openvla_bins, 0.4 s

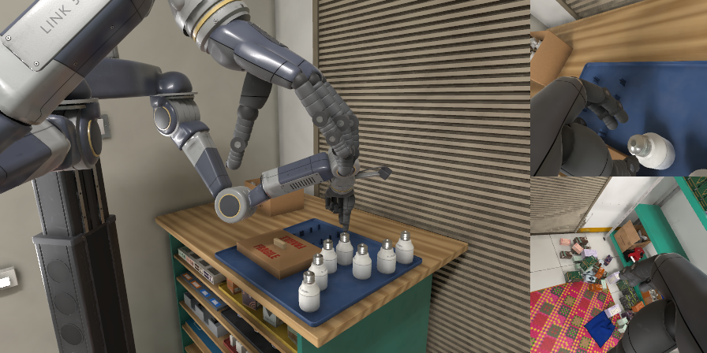R 24 -18 368, 4 97 25, 98 2 -22, 96, tips 15 -12 123, 21 106 124, 4 106 125, -13 107 122, -28 104 102. L 225 131 982, 4 97 26, -14 26 -96, 38, tips 15 -20 124, 23 -73 126, 7 -74 126, -10 -40 66, -21 -40 59. Base. Camera 510, -4 -97 -25

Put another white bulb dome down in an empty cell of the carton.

128 128 128 128 128 128 255 128 128 128 128 128 128 128 128 128 128 128 128 128 128 128 129 150 134 128 128 128 100 128 128 128 128 128 128 128 128 128 128 128 128 128 128 128 128 128 128
